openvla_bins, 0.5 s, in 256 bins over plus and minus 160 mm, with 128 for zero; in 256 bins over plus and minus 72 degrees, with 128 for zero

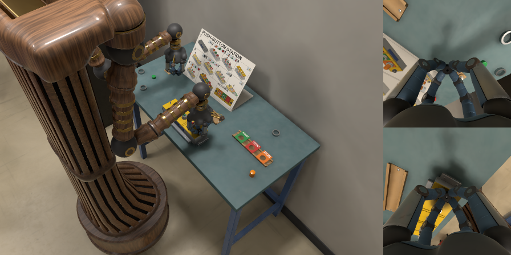R 41 12 1754, -1 62 78, -92 29 -25, 18, tips 0 -19 178, 18 0 178, 0 18 179, -20 0 178. L -90 -330 2006, -1 61 79, -76 50 -40, 19, tips 0 19 178, 18 0 178, 0 -19 178, -20 0 178. Base. Camera 1458, 1 -62 -78

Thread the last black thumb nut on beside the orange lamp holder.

128 128 128 128 128 128 5 127 128 128 129 128 129 129 128 128 128 128 128 122 167 95 128 80 68 6 128 128 128 128 128 128 128 128 128 128 128 128 128 128 128
